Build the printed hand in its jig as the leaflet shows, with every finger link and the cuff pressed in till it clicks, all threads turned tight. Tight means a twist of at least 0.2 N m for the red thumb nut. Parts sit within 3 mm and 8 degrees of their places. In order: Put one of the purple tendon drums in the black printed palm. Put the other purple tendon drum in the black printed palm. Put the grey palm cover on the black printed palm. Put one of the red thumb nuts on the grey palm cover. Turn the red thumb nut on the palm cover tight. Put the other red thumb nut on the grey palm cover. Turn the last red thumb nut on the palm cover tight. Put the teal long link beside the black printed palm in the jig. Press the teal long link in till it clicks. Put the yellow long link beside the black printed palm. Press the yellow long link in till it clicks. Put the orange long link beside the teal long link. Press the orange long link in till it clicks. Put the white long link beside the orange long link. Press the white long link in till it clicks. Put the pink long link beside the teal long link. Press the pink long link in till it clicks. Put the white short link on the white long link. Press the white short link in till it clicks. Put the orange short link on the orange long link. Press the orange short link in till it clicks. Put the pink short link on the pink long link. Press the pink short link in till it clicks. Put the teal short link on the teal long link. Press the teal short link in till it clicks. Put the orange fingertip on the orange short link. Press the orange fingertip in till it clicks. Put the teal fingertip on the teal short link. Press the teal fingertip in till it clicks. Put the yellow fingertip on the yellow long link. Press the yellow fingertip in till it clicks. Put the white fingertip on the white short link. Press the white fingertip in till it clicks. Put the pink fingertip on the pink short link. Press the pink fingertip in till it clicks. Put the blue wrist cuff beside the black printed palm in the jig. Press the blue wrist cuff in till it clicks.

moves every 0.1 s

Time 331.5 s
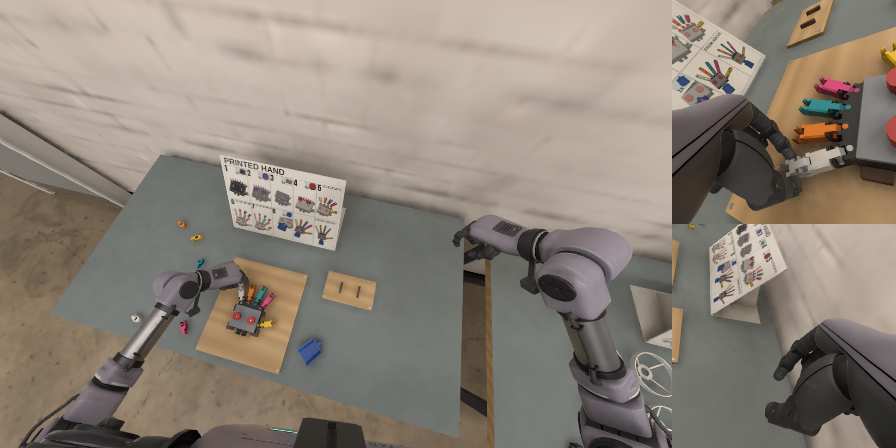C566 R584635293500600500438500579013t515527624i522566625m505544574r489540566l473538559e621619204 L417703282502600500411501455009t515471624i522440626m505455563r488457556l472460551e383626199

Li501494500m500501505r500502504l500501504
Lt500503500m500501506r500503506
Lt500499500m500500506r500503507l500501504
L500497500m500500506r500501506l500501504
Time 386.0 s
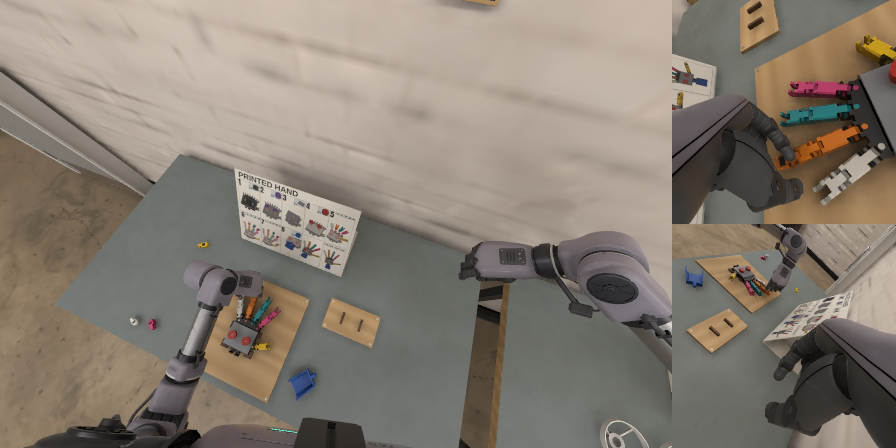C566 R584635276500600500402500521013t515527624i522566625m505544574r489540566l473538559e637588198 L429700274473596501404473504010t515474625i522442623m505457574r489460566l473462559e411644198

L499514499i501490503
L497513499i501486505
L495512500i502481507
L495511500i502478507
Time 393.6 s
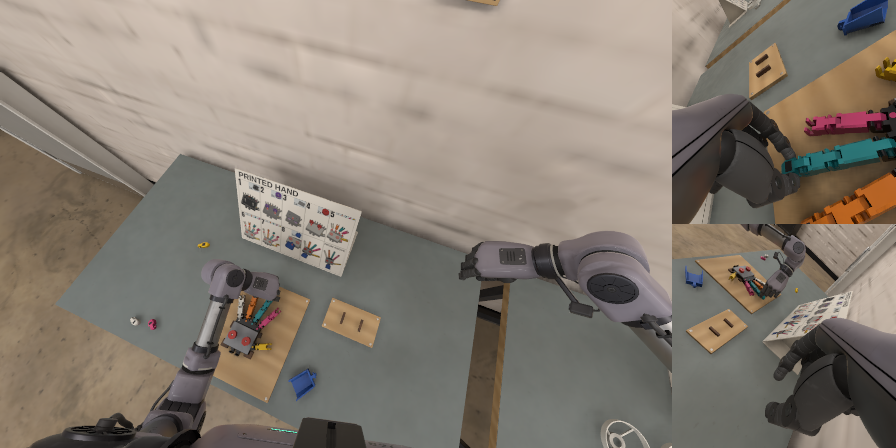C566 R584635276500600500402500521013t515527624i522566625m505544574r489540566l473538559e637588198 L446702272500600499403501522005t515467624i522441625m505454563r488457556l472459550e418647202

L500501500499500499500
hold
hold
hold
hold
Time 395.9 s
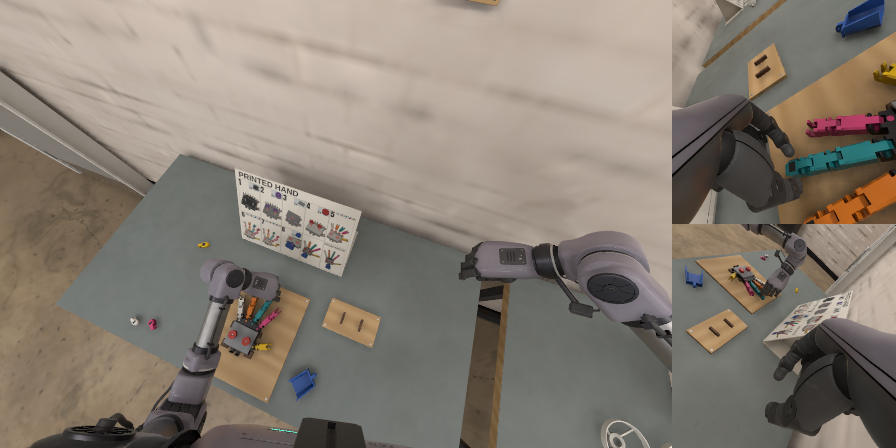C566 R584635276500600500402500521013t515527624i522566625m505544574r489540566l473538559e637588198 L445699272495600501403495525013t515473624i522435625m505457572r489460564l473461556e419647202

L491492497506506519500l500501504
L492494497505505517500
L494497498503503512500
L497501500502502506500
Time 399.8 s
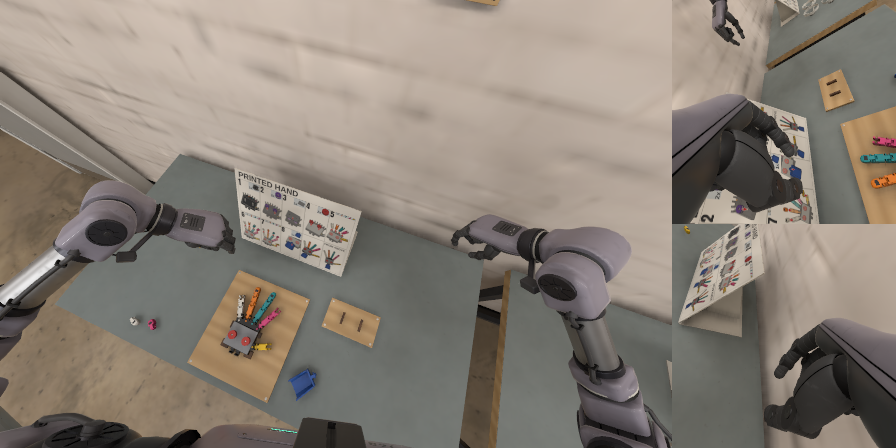C566 R584635294500600500438500578017t515524624i522569625m505544574r489540566l473538559e621620205 L431635294500600500400500503013t515473624i522434625m505456574r489460566l473462559e362591230

B500500516
B499501528
B498502540
B497502550
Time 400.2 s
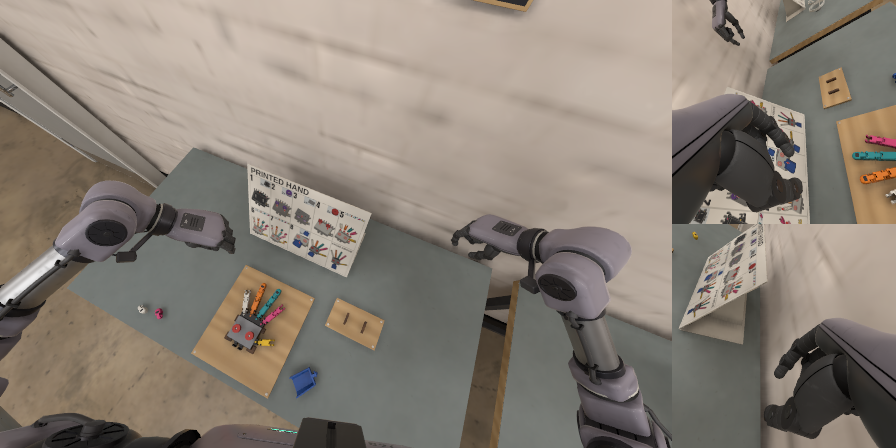C566 R584635294500600500438500578017t515524624i522569625m505544574r489540566l473538559e621620205 L431635294500600500400500503013t515473624i522434625m505456574r489460566l473462559e362591230

B497502559
B497502566
B497502573
B496502579
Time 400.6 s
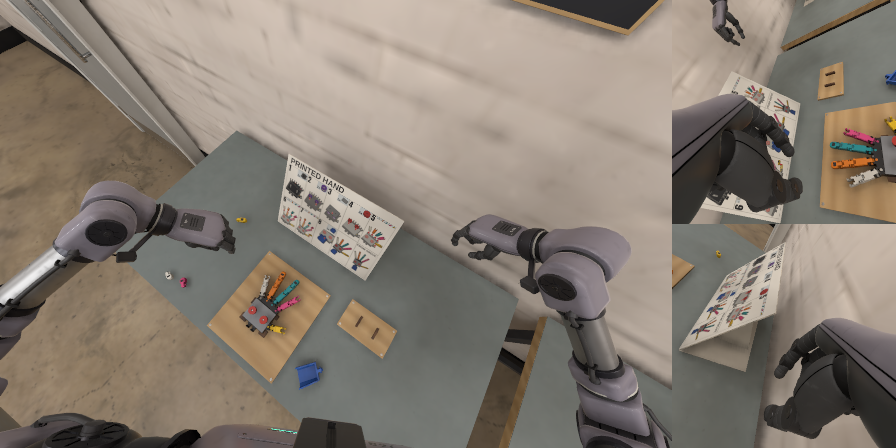C566 R584635294500600500438500578017t515524624i522569625m505544574r489540566l473538559e620620205 L431635294500600500400500503013t515473624i522434625m505456574r489460566l473462559e362591230

B496503581
B496503580
B496503580
B496502576
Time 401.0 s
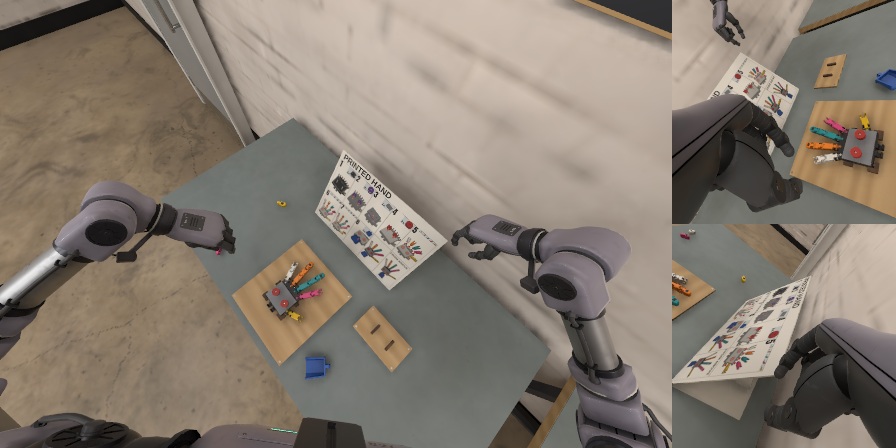C566 R584635294500600499438500578017t515524624i522569625m505544574r489540566l473538559e620620205 L430635294500600500400500503013t515473624i522434625m505456574r489460566l473462559e362590230

B497502572
B497502564
R500500500 B497502556
B498501548
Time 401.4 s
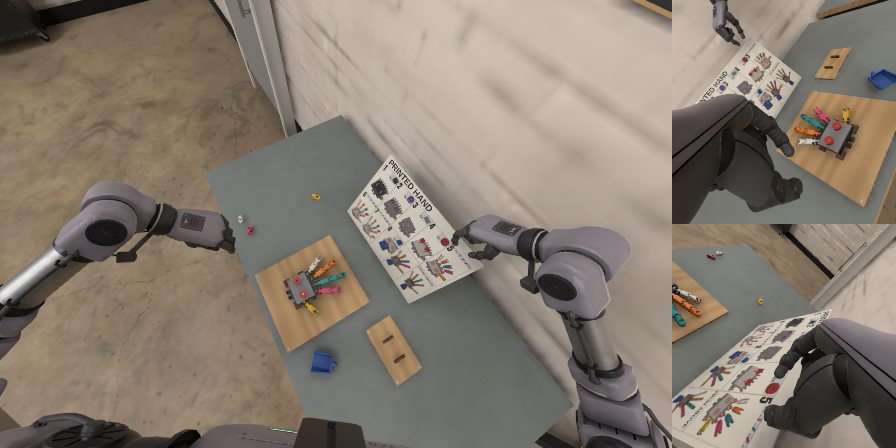C566 R584635294500600499438500578017t515524624i522569625m505544574r489540566l473538559e620620205 L430635294500600500400500503013t515473624i522434625m505456574r489460566l473462559e362590230

B499501537
B499501527
B499501514
B499500507
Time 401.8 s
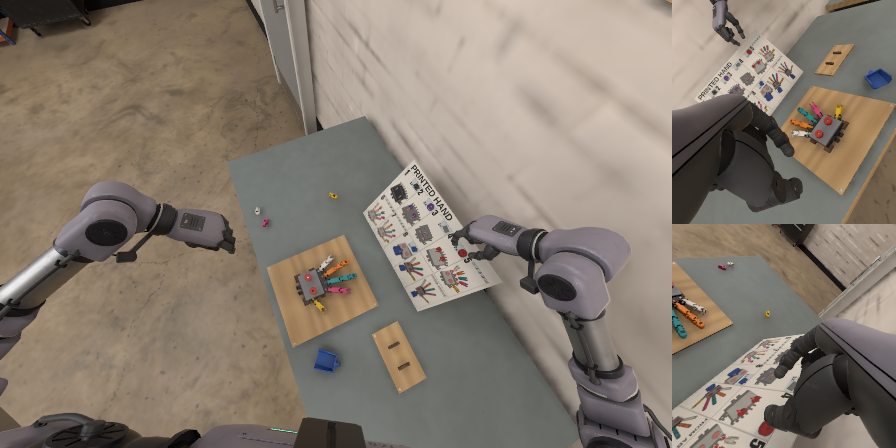C566 R584635293500600500438500578017t515524624i522569625m505544574r489540566l473538559e621620205 L430635294500600500400500503013t515473624i522434625m505456574r489460566l473462559e362591230

B500500510
B500501521
B500502534
B500503545
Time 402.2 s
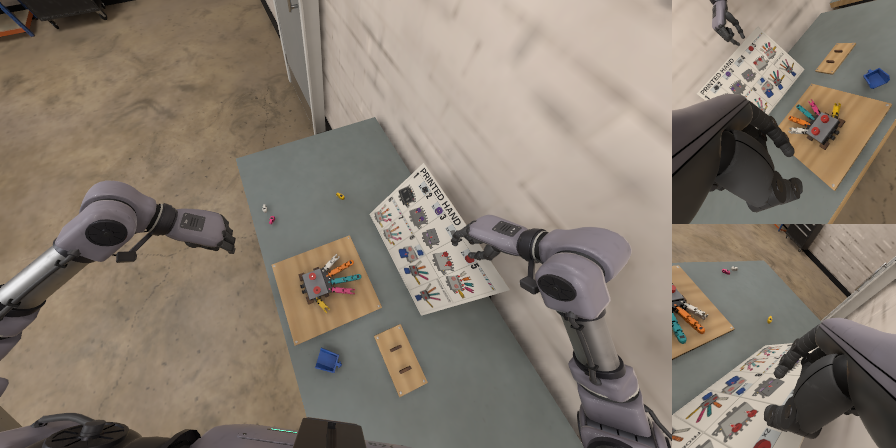C566 R584635293500600500438500578017t515524624i522569625m505544574r489540566l473538559e621620204 L431635294500600500400500503013t515473624i522434625m505456574r489460566l473462559e362591230

B500503556
B499504564
B499504570
B499504575
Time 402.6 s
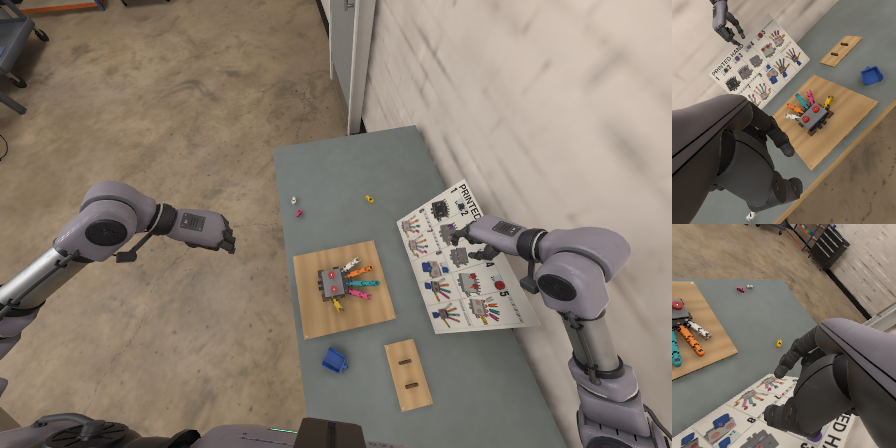C566 R584635293500600500438500578017t515524624i522569625m505544574r489540566l473538559e621620205 L431635294500600500400500503013t515473624i522434625m505456574r489460566l473462559e362591230

B499504578
B499504580
B499505582
B499505579
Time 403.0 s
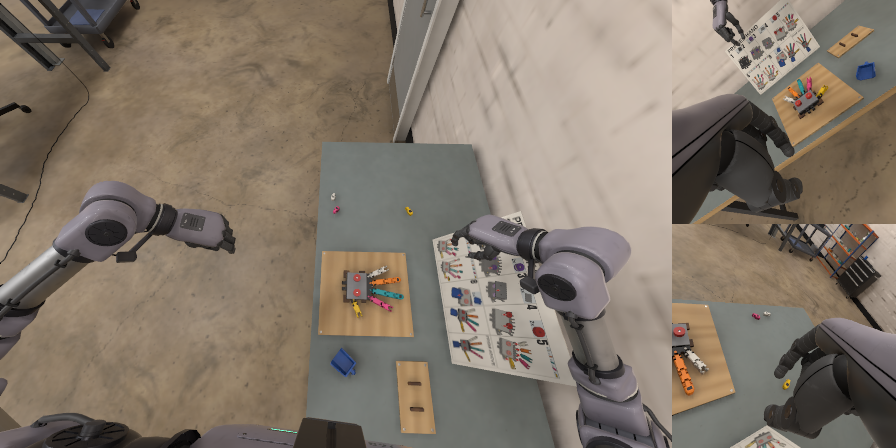C566 R584635293500600499438500578017t515524624i522569625m505544574r489540566l473538559e620620205 L431635294500600500400500503013t515473624i522434625m505456574r489460566l473462559e362590230

B499504576
B499504569
B499503561
B500503553
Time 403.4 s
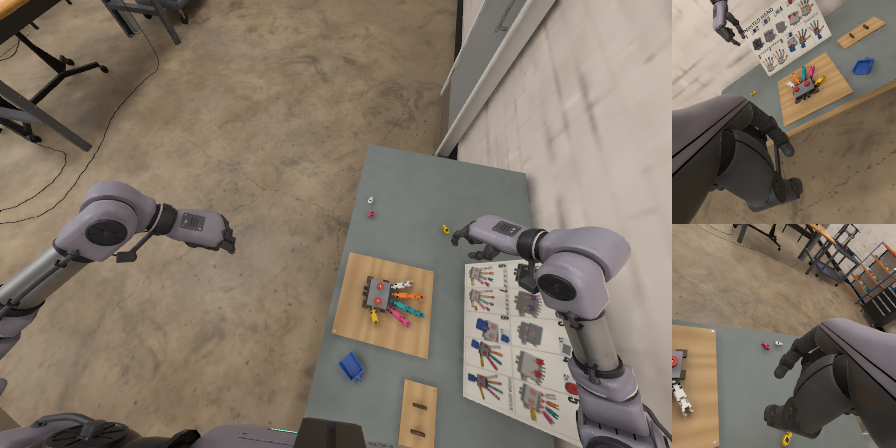C566 R584635293500600499438500578017t515524624i522569625m505544574r489540566l473538559e620620205 L431635294500600500400500503013t515473624i522434625m505456574r489460566l473462559e362590230

B500502543
B500502533
B500501521
B500501510
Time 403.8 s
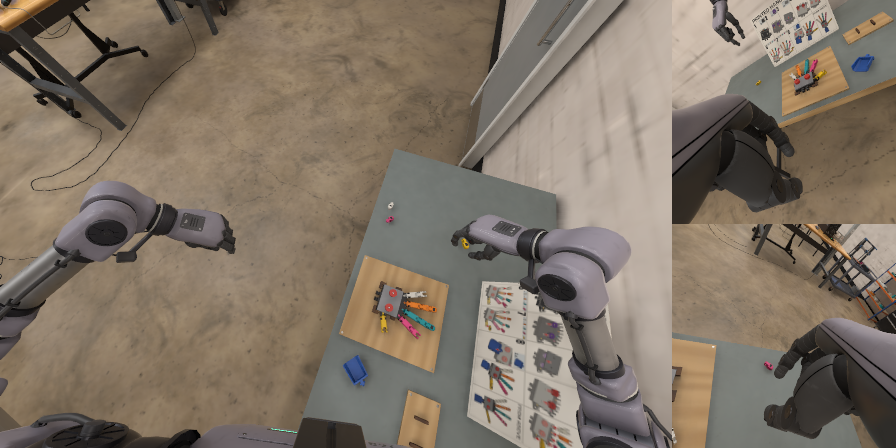C566 R584635293500600500438500578017t515524624i522569625m505544574r489540566l473538559e621620205 L430635294500600500400500503013t515473624i522434625m505456574r489460566l473462559e362591230

hold
hold
hold
hold
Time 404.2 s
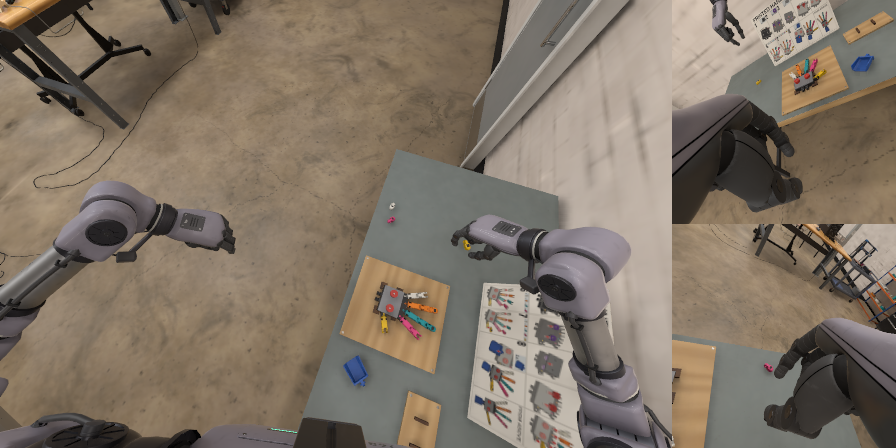C566 R584635293500600500438500578017t515524624i522569625m505544574r489540566l473538559e621620204 L431635294500600500400500503013t515473624i522434625m505456574r489460566l473462559e362591230

R507509503500510500500
R514519507500521500500
R522530512500533500500
R530538516500543500500
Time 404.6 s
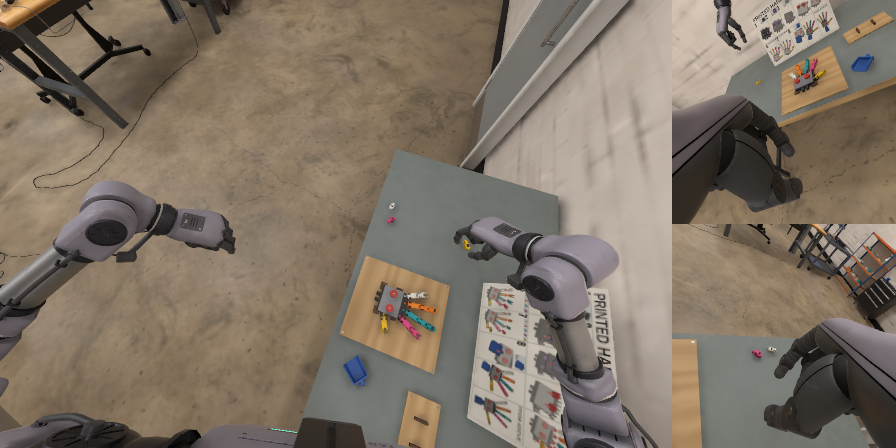C566 R589642296499600500461500592017t515524624i522569625m505544574r489540566l473538559e614627202 L431635294500600500400500503013t515473624i522434625m505456574r489460566l473462559e362591230

R533543517500549499500
R534544516500550498500
R532544517500549498500
R533543517500548498500
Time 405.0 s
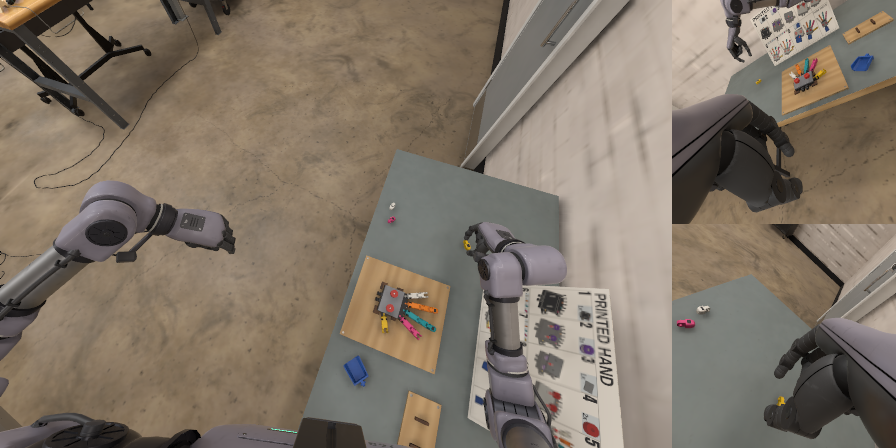C566 R603660303498600500530501595017t515524624i522569625m505544574r489540566l473538559e589644206 L430635294500600500400500503013t515473624i522434625m505456574r489460566l473462559e362591230

R533544517500550498500
R533543517500549498500
R533544518500550498500
R532542518500548498500
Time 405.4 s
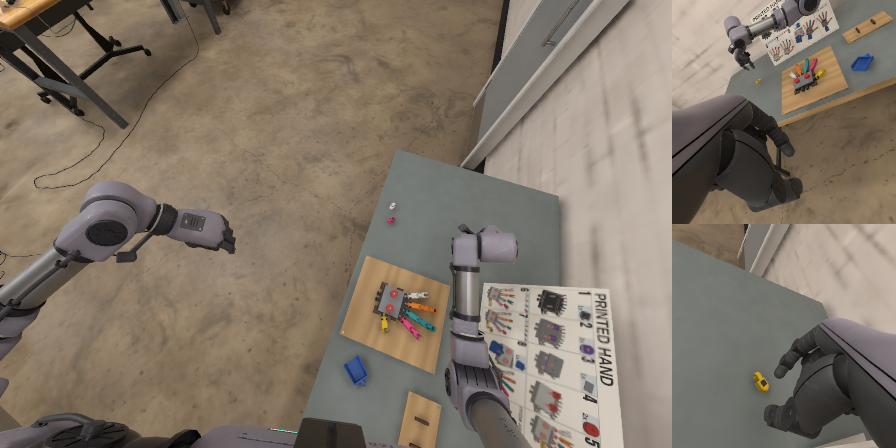C566 R617678310498600500585501553018t515524624i522569625m505544574r489540566l473538559e575647220 L430635294500600500400500503013t515473624i522434625m505456574r489460566l473462559e362591230

R530539516500545498500
R525532514500538498500
R519523510500528499500
R511514506500517499500
